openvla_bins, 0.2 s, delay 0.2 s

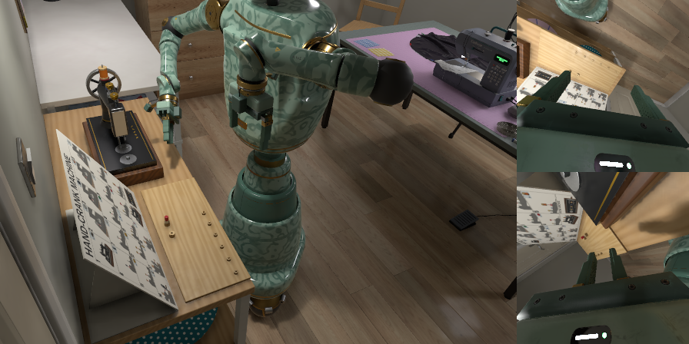R -315 -115 1400, 5 97 -23, 12 22 97, 24. L -25 -96 997, -7 77 63, 64 52 -57, 110. Base. Camera 940, 7 -77 -63

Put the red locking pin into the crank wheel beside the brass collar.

128 128 128 128 128 128 56 128 128 128 128 128 128 255 131 150 128
